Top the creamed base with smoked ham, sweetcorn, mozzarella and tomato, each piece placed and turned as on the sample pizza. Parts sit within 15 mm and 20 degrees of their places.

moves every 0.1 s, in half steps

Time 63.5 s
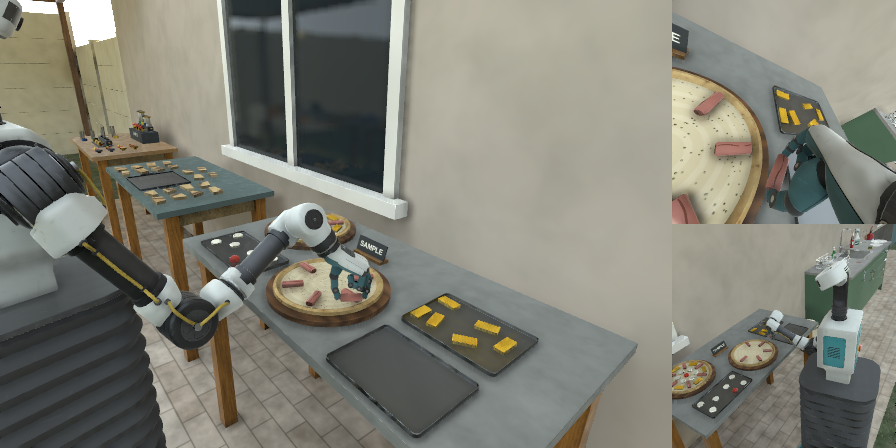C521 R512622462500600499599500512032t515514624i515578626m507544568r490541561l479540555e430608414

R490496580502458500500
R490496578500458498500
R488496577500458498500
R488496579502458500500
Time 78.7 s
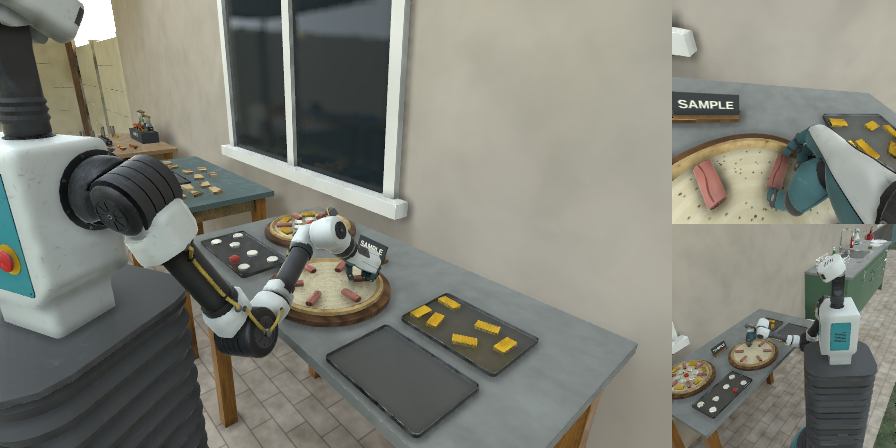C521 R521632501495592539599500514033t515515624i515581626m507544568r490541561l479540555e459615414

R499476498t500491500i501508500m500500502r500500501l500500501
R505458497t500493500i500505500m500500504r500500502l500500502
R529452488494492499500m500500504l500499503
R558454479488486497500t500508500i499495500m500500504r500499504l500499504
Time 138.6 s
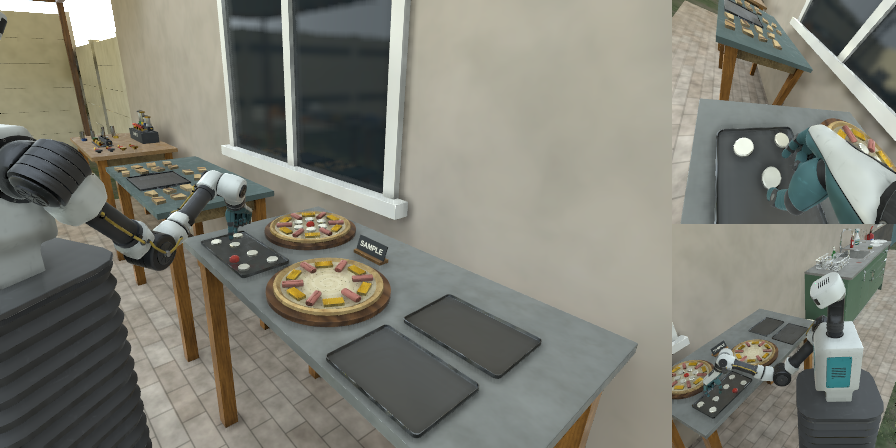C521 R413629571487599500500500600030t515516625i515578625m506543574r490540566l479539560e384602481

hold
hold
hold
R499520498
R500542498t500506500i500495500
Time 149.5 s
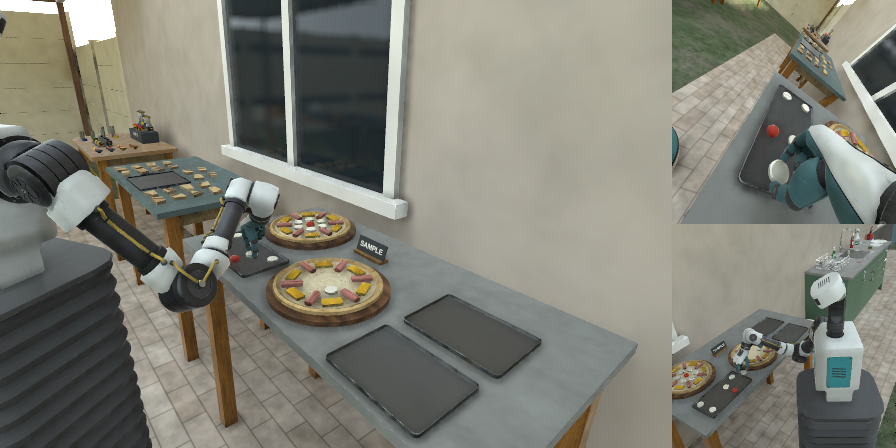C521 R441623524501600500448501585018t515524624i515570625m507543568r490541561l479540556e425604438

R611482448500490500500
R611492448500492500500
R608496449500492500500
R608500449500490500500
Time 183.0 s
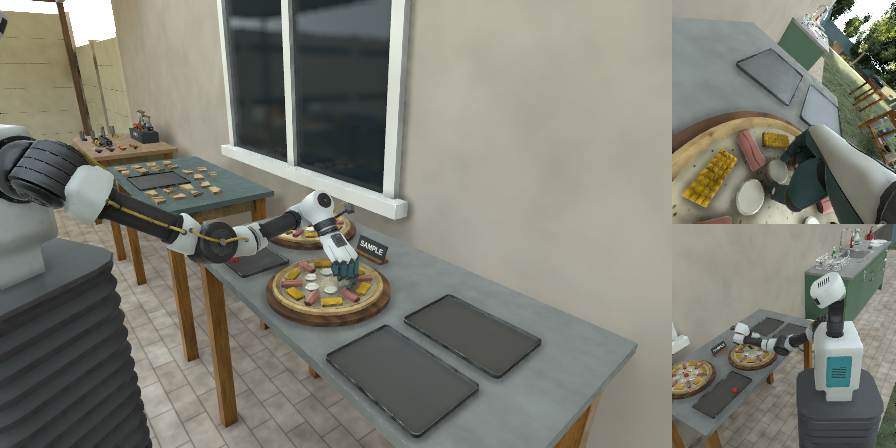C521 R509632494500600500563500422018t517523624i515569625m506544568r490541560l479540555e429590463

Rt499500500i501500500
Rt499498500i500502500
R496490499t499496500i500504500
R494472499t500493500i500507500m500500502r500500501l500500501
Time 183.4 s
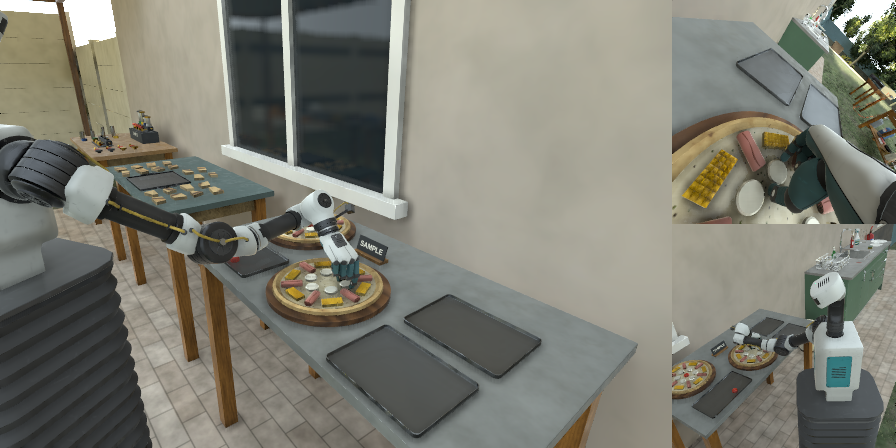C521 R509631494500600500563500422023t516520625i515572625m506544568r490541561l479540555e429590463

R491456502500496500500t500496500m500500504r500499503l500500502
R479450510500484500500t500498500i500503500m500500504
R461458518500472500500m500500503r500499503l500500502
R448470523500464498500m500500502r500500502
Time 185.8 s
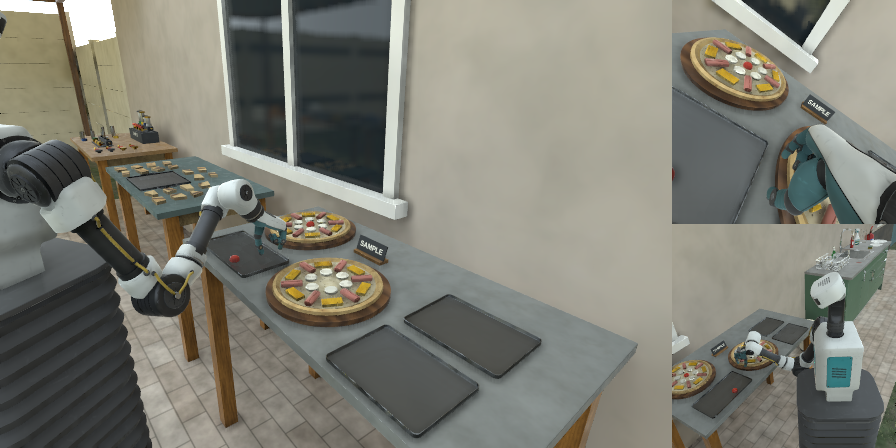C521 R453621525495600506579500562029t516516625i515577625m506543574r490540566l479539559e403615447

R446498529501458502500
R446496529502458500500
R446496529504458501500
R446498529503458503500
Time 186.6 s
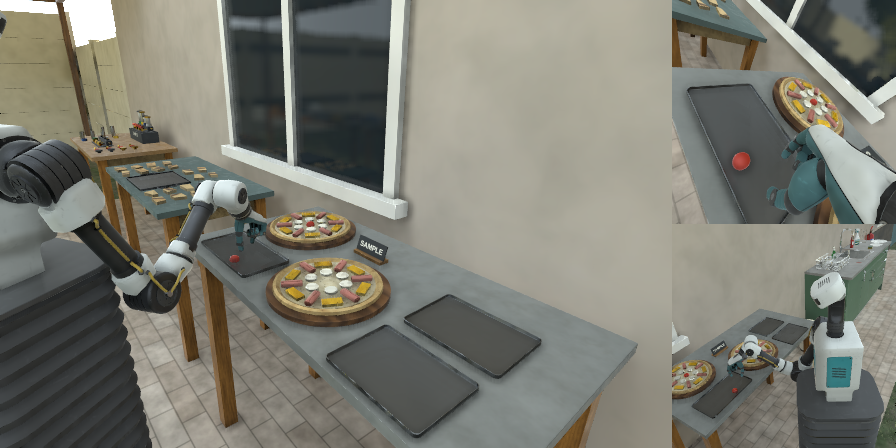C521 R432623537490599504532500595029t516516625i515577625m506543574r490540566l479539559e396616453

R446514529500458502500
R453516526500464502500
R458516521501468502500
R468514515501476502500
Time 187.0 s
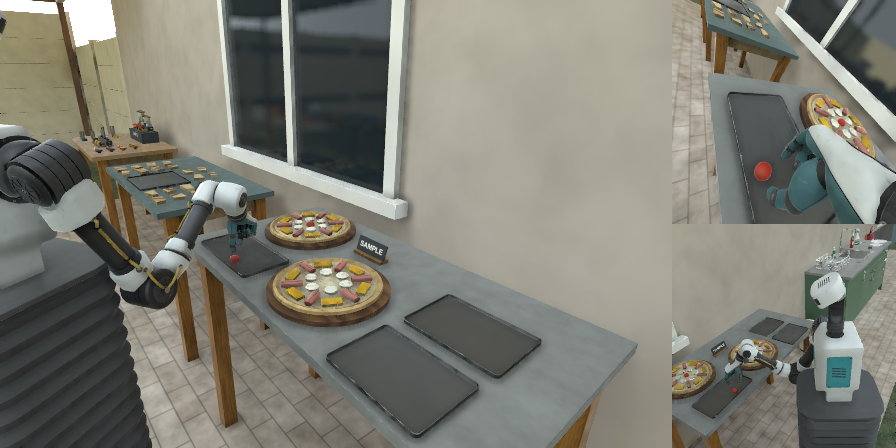C521 R423627542488599501509500600029t516516625i515577625m506543574r490540566l479539559e393615457

R475510513500482502500
R482506508500488502500
R489502504500492500500
R494500501
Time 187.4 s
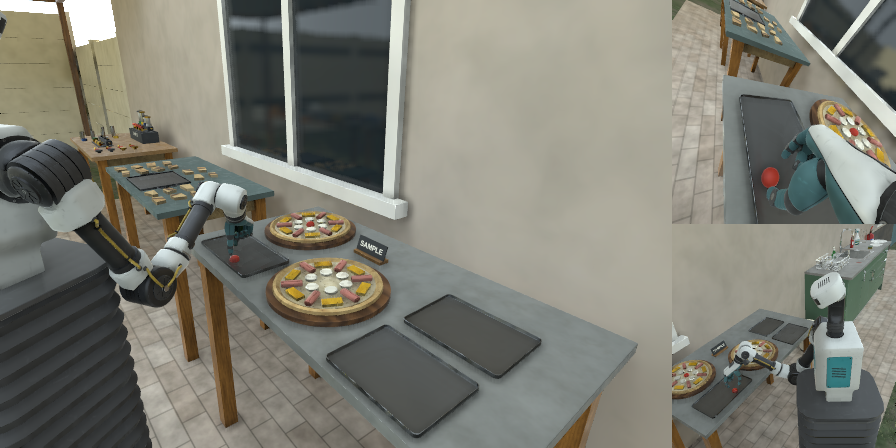C521 R420628543487599500501500600029t516516625i515577625m506543574r490540566l479539559e391615458

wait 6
R498498500
hold
hold
hold
R498520500
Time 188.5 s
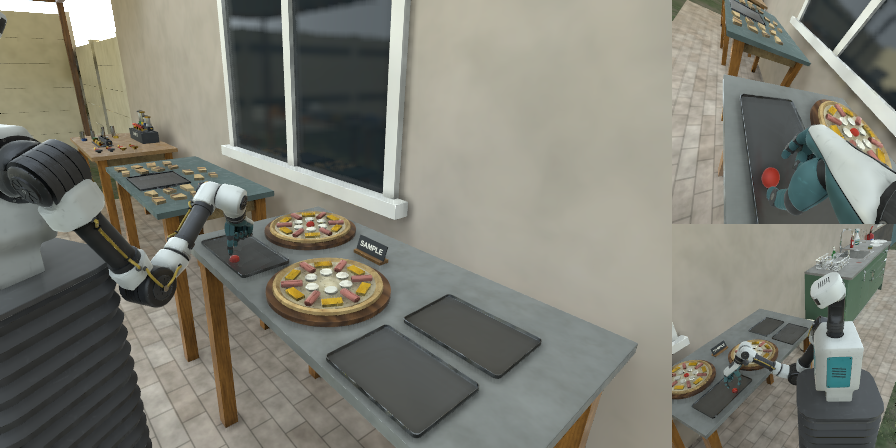C521 R420629544487599500501500600029t516516625i515577625m506543574r490540566l479539559e391615458

R498540500t500505500i500495500
R499546498
R499532498t500505500i500495500
R498516500t499505500i499495500
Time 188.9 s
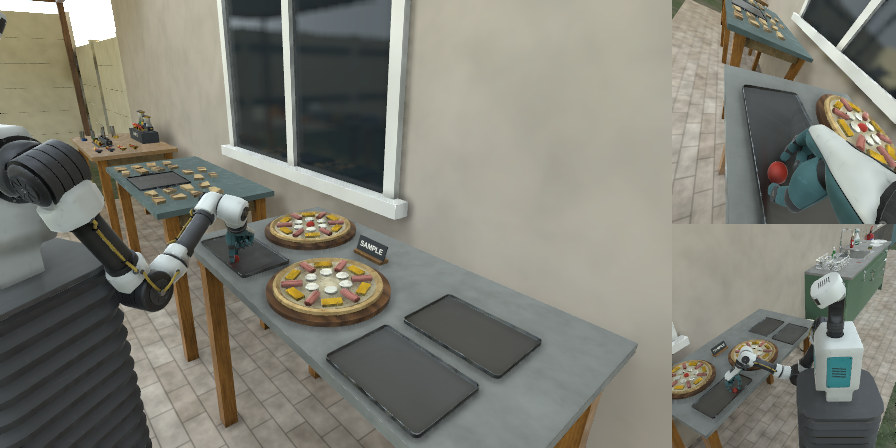C521 R420637543487599500501500600021t516521625i515571626m506543574r490540566l479539559e390616456

R496504499t499505500i499495500
Rt500505500i500494500
Rt500505500i500494500
Rt501503499i501496499
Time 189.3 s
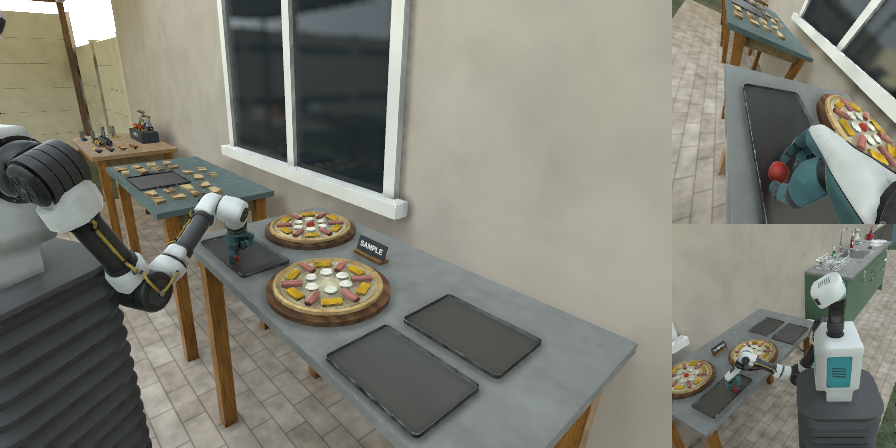C521 R420637543487599500501500600016t515525625i515567626m506543574r490540566l479539559e390616456

R498490500t500505498i501495498m500500498r500500498l500500498
R498478500m500500497r500500497
R505456497500502500500t500507499i500494499m500500497r500500497l500500497
R514436491m500500497r500500497
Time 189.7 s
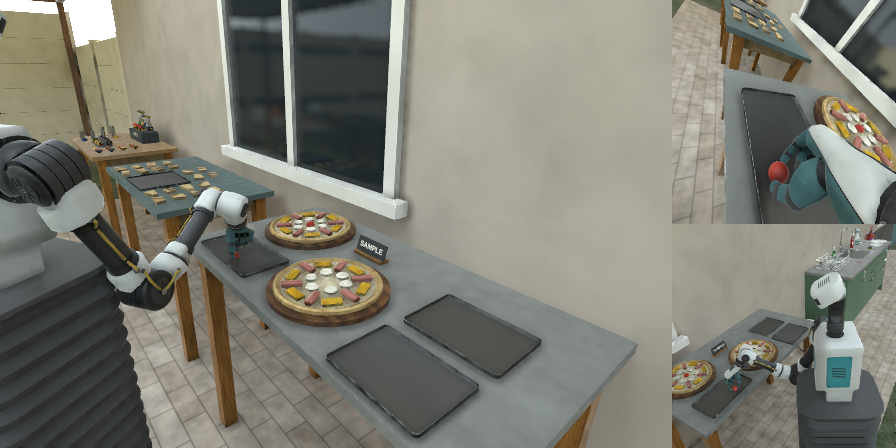C521 R421632543487599500501500600015t515525624i515567625m507544571r490540563l478540557e391616456

R536428478500506500500
R562438461500508500500
R584456450500512500500i501494499m500500499r500501499l500501499
R593476444500512500500
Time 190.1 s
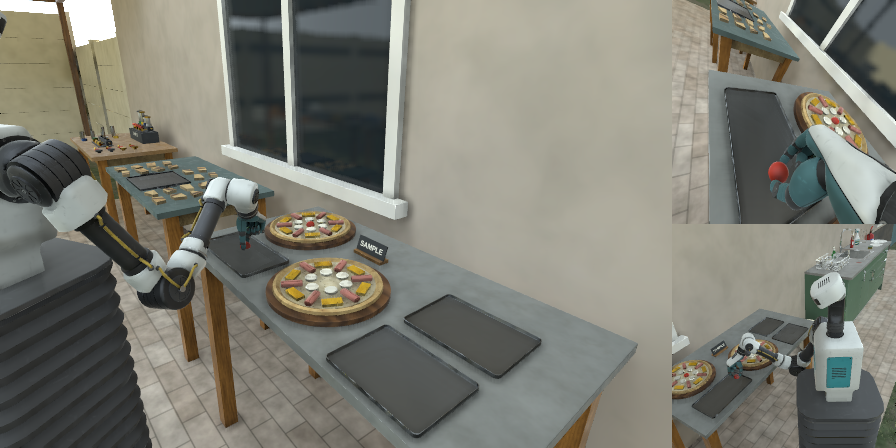C521 R434622536487599501508500600015t515526625i515567626m507544569r490540561l478540555e405613451

R597488442500514500500
R596494442500514500500
R596494442500514500500
R596496442500512500500
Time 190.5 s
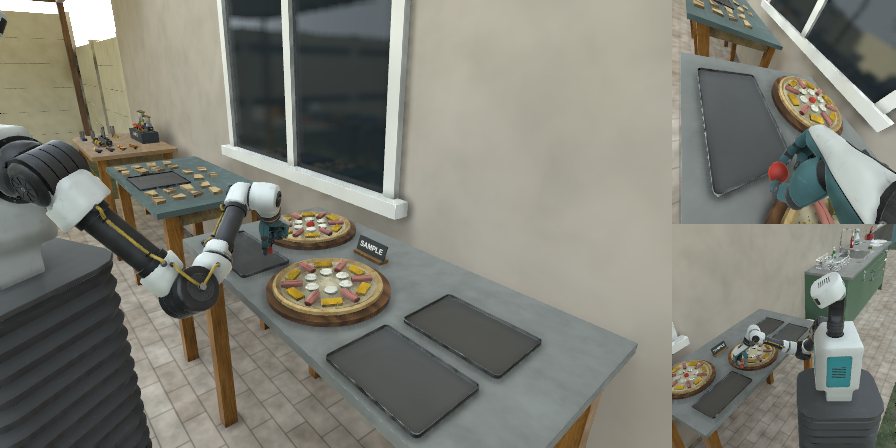C521 R451621525487599502515500599015t515526625i515566626m507544569r490541561l478541555e425605433

R597498442500514500500
R597498442502514500500
R597498442502514500500
R597496442500514498500
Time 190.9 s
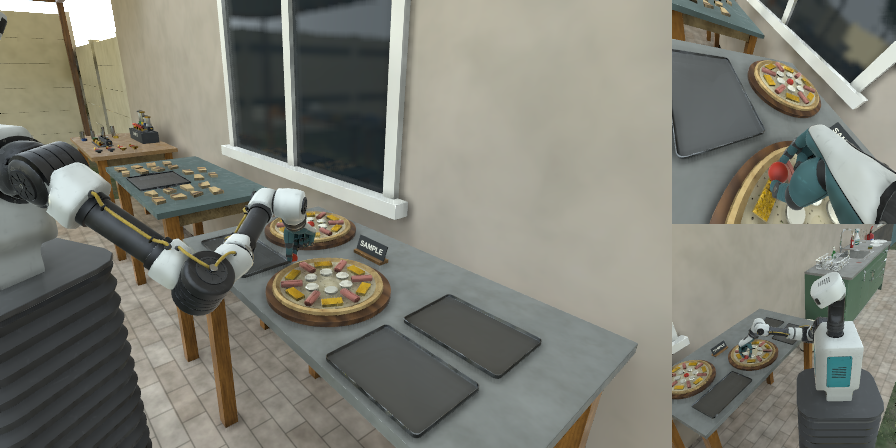C521 R473622512487599504526500597015t515526625i515566626m507544569r490541561l478541555e439590417

R595498444500514498500
R595502444500514498500
R590512447500512500500
R574524456500510500500
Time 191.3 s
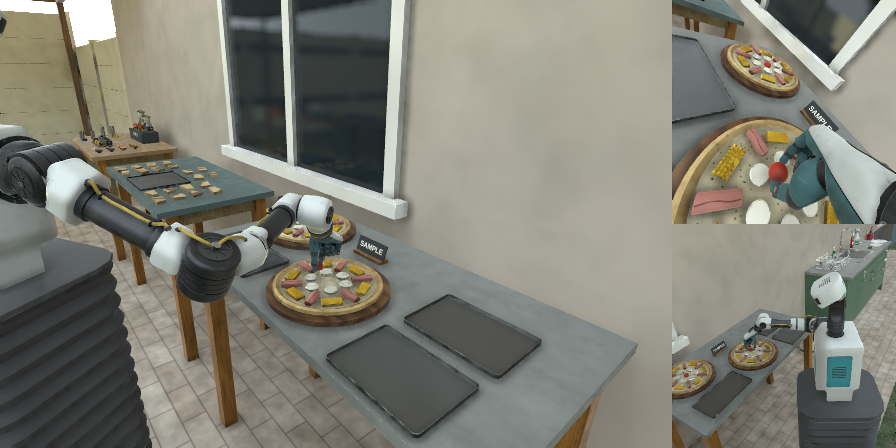C521 R492623501487599505534500594015t515526625i515566626m507544569r490541561l478541555e446577409

R550534470
R522540485499504498500
R505534497t502506499
R498522500
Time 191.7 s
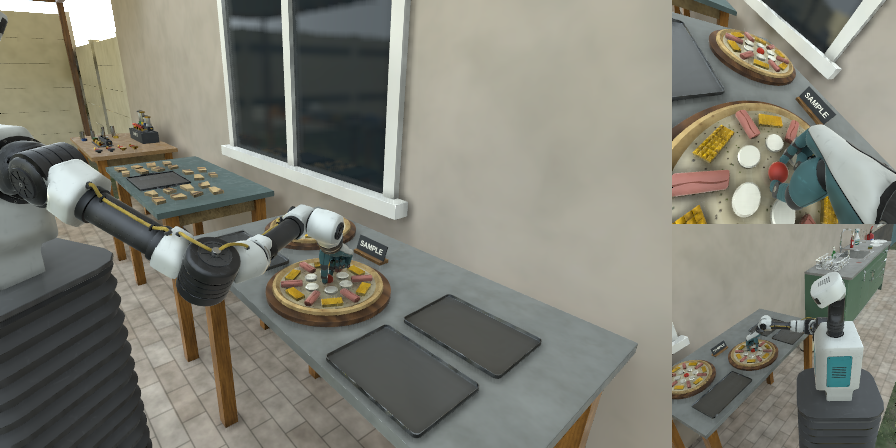C521 R497631499488599505536500593015t515526625i515566626m507544569r490541561l478541555e444580411

R496510501
R496502499500500500500
hold
R498496500
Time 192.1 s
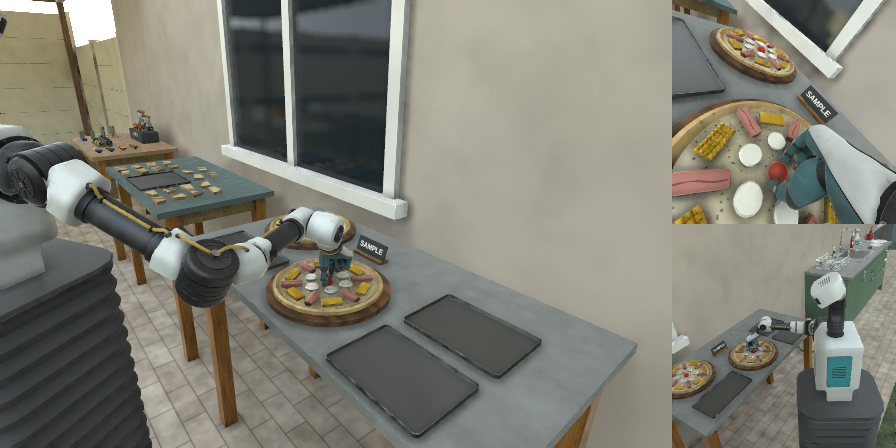C521 R497632499488599505536500593015t516526625i515566626m507544569r490541561l478541555e444581411

hold
Rt500504499i501496499
Rt500501500i500499500
R498498500t500499500i500501500
Rt500497500i500503500
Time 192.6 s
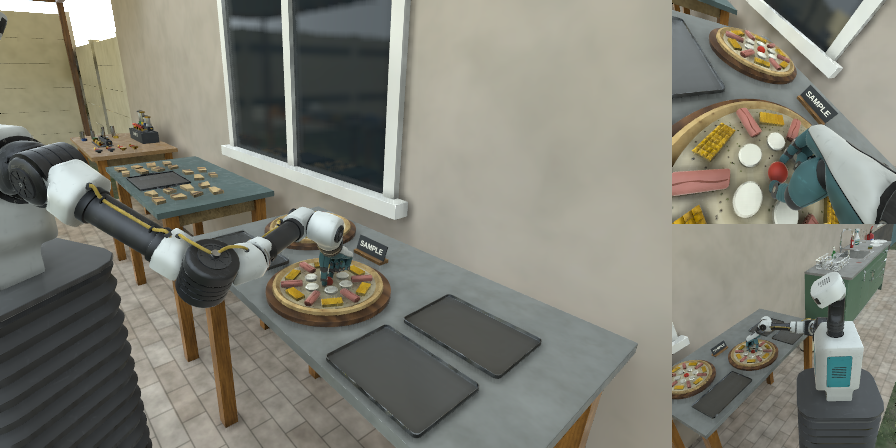C521 R497632499488599505536500593017t516524625i515568626m507544569r490541561l478541555e444581411

R498492500t500495500i500505500
R496472501t500492500i500508500m500500502r500500502l500500502
R491452502t500496500m500499503r500499503l501499503
R471434510m500500504r500499503
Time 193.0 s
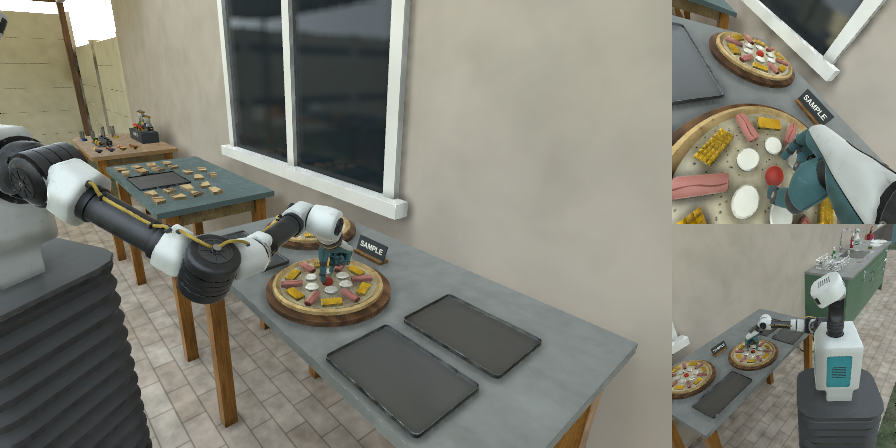C521 R497628499488599505536500593026t516518625i515575626m507543571r490540563l478540557e445579410

R446426522t500497500i500503500m500500503r500500502l501499502
R420426535t500485500i500514500r500500502
R406434542t500479500i500520500m500500501l500500501
R397442546i500516499l500500501
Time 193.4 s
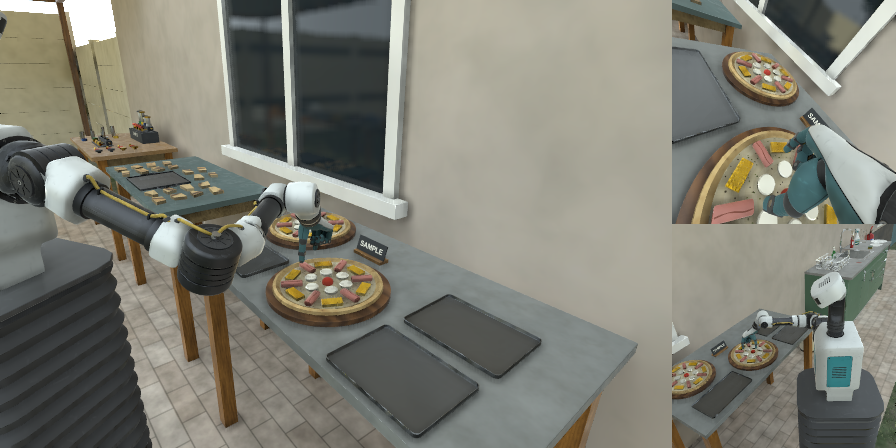C521 R481613506488599505536500593052t516501625i515593626m507543574r490540566l479539559e447572406

R398446548
R408452544
R422458537
R438466529t499500500
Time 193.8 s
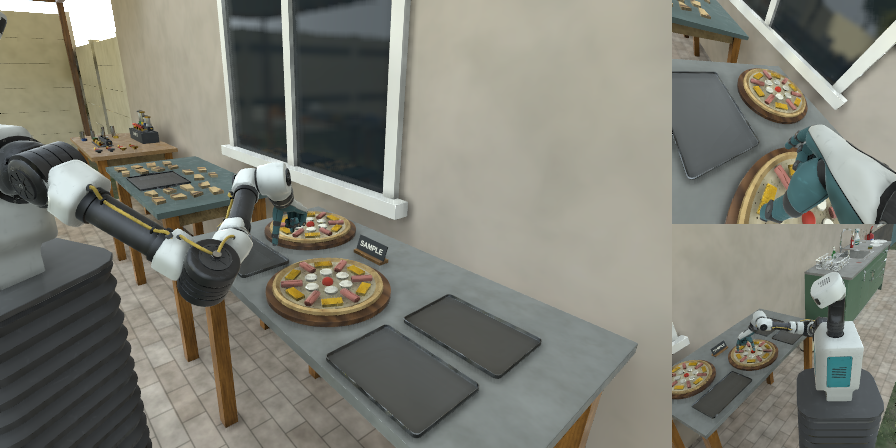C521 R464605514488599505537500593059t515496625i515597625m507543574r490540566l479539560e444583414

R452474522
R468484515
R479490510
R491494504
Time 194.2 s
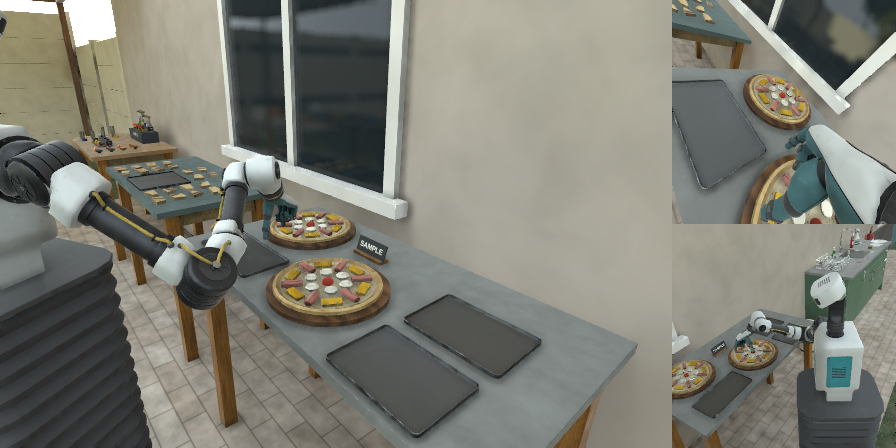C521 R459602517488599505537500593059t515497625i515597625m507543574r490540566l479539560e440590421

hold
hold
hold
hold
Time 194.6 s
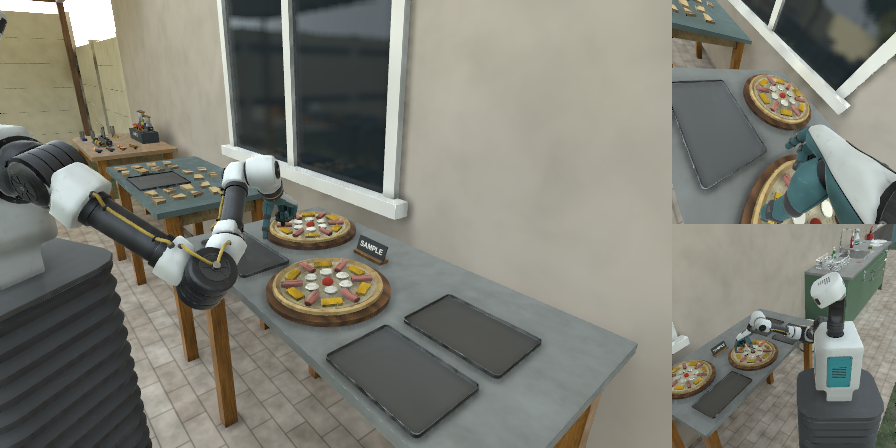C521 R459602517488599505536500593059t515497625i515597625m507543574r490540566l479539560e440590421

hold
R498498501
hold
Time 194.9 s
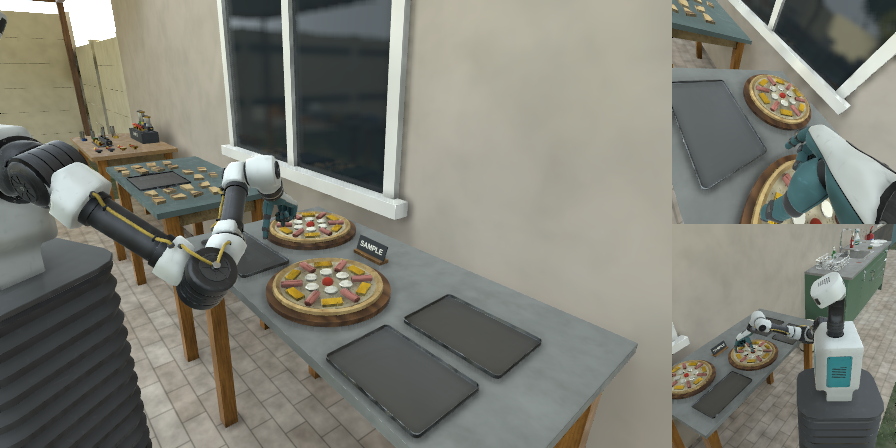C521 R459602517488599505536500593059t515497625i515597625m507543574r490540566l479539560e440590421

hold
hold
hold
hold
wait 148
done
